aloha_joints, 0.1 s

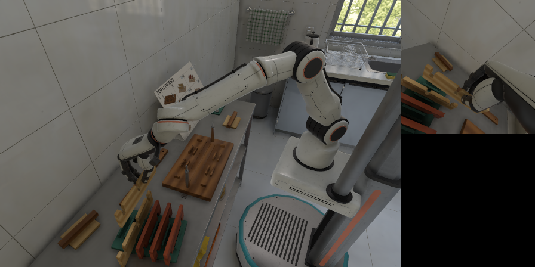R joints -51 31 81 -44 47 41, 572 532 168, 1 0 -100, 96 28 1, 6, tips 22 52 176, 34 80 178, 8 78 178, -14 59 81, -31 59 74. Torso joints 499. Base. Camera 113 884 799, 40 -67 -63, -86 -51 0
[-0.883, 0.533, 1.414, -0.766, 0.820, 0.718, 0.04, 0.022, 0.052, 0.176, 0.034, 0.080, 0.178, 0.008, 0.078, 0.178, -0.014, 0.059, 0.081, -0.031, 0.059, 0.074, 0.499, 0.000, 0.000, 0.000]

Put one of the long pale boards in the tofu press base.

[-0.830, 0.431, 1.564, -0.754, 0.765, 0.728, 0.00, 0.025, 0.084, 0.163, 0.030, 0.064, 0.172, 0.007, 0.062, 0.169, -0.015, 0.060, 0.079, -0.030, 0.059, 0.072, 0.499, 0.000, 0.000, 0.000]
